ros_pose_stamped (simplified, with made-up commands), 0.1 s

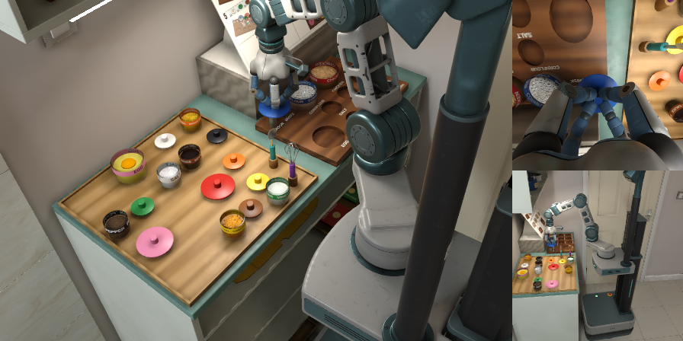R 506 -228 927, 0 1 -100, 77 63 0, 12, tips 0 -15 156, 16 0 156, 0 16 156, -15 0 156. Base. Camera -188 668 1838, 46 -53 -72, -80 -60 -7
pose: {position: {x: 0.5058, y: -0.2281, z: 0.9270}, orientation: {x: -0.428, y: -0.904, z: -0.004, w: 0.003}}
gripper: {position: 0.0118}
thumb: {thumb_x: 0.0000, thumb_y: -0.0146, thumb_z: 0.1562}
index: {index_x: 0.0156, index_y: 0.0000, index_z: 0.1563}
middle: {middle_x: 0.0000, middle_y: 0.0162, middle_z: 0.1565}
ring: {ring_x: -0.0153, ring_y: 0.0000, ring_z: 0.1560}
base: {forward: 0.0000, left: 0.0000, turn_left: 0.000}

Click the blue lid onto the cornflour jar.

pose: {position: {x: 0.5055, y: -0.2826, z: 0.9269}, orientation: {x: -0.429, y: -0.903, z: -0.002, w: 0.001}}
gripper: {position: 0.0000}
thumb: {thumb_x: 0.0000, thumb_y: -0.0007, thumb_z: 0.1484}
index: {index_x: -0.0064, index_y: 0.0000, index_z: 0.1433}
middle: {middle_x: 0.0000, middle_y: -0.0067, middle_z: 0.1434}
ring: {ring_x: 0.0057, ring_y: 0.0000, ring_z: 0.1440}
base: {forward: -0.0001, left: 0.0000, turn_left: -0.001}
